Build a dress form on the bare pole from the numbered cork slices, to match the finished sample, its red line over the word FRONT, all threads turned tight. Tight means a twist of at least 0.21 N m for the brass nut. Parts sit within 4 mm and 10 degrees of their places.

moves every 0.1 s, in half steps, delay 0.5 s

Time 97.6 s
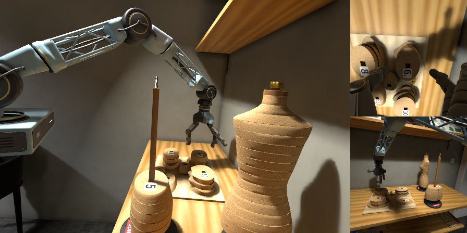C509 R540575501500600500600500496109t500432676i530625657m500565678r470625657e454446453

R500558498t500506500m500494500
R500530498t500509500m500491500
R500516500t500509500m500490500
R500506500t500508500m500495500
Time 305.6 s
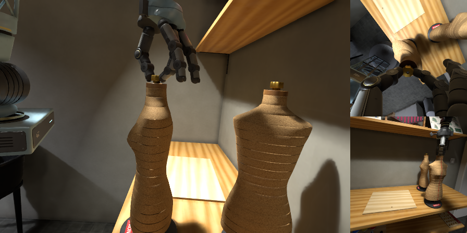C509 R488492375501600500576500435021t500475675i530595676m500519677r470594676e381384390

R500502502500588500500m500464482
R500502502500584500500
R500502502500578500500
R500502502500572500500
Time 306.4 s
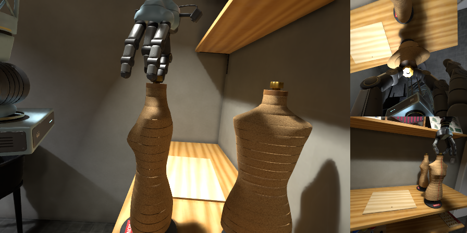C509 R488492375500600501464501407021t500475675i530595676m500519677r470594676e381384390

hold
Rt500521492m500469486
Rt500509497m500486495
Rt500499500m500499500
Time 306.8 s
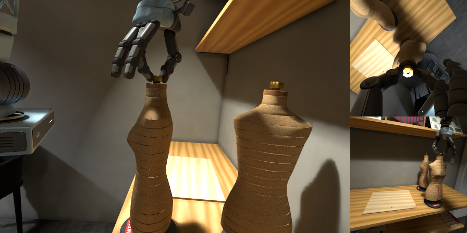C509 R487492375501600501425501434021t500475675i530595676m500519677r470594676e380384390

Rm500500499
Rt500499500m500500499
Rt500499500m500499500
Rt500498500i500502499m500501500r500502499
Rt500493500i500509496m500507500r500509496
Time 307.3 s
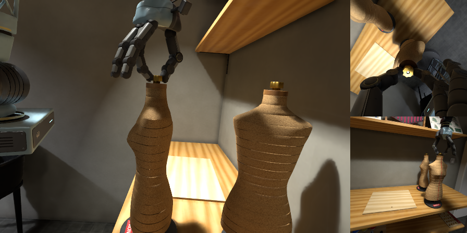C509 R487492375500600501422501438021t500475675i530595676m500520677r470594676e380384391

Rt500492500i500519490m500509500r500519490
Rt500495501i500519489r500517490
Ri500514490m500503501r500516489
R500482498t500496500m500504500r500512491
R500460498t500498500i500506495m500502500
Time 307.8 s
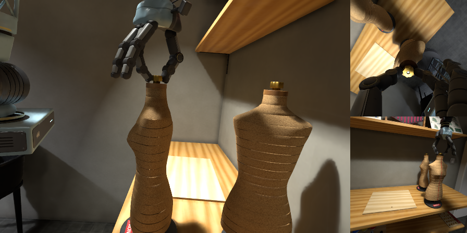C509 R488492375500600501421501438027t500473675i530595676m500523678r470595676e380384391

R500434500t500495500i500506495m500505500r500506495
R500420500t500493500m500507500r500504497
R502424500t500490500i500505496m500510500
R500440500t500488500i500504497m500511500
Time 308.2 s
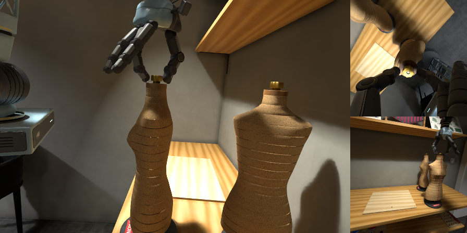C509 R488492375500600501421501438041t500466676i530615665m500531678r470614665e380384391

R500464500t500487500i500505496m500512500
Rt500487500i500505496m500512500
Rt500487500i500505495m500512500
Rt500488500i500504496m500511500
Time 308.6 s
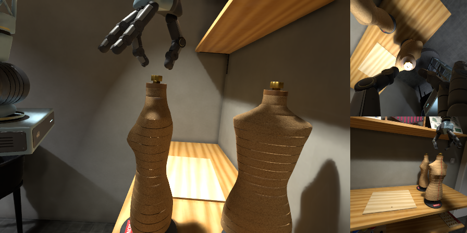C509 R487481375501600501421501438050t500462676i530616665m500536678r470623658e377384390

Rt500493500i500504496
Rt500496500i500503497
hold
hold
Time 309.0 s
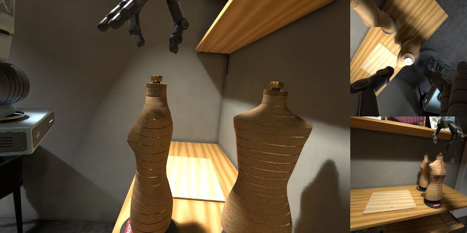C509 R487472375501600501421501438078t500448676i530621661m500550678r470625657e375383390

Ri500503497
Ri500503497
Ri500503497
Ri500503497
Ri500503497
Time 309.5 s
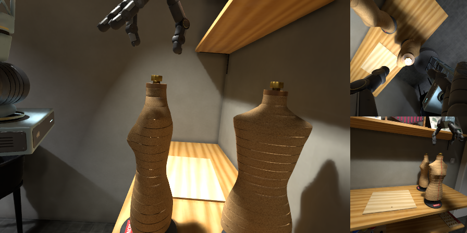C509 R487472375500600501422501438099t500438676i530619662m500560678r470625657e375383390

hold
Ri500505496
Ri500506495
Ri500505496
Ri500505496
Ri500505496
Ri500505496
hold
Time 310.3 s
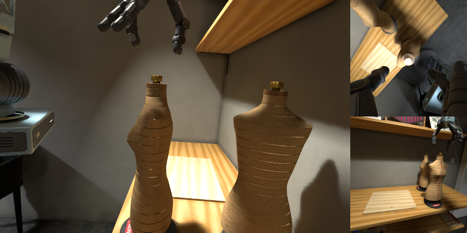C509 R487472375500600501422501438099t500438676i530617664m500560678r470625657e375383390

hold
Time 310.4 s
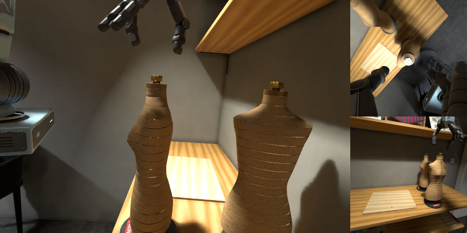C509 R487472375500600501422501438099t500438676i530619662m500560678r470625657e375383390

Ri500502498
done
